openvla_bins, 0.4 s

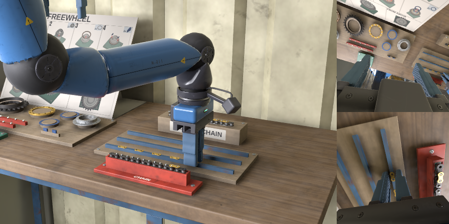R 52 96 967, 0 95 31, -46 28 -84, 16. L -265 -250 1165, 0 95 31, 95 10 -29, 94. Base. Camera 420, 0 -95 -31

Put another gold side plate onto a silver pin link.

128 128 128 128 128 128 21 128 128 128 128 128 128 255 128 128 128
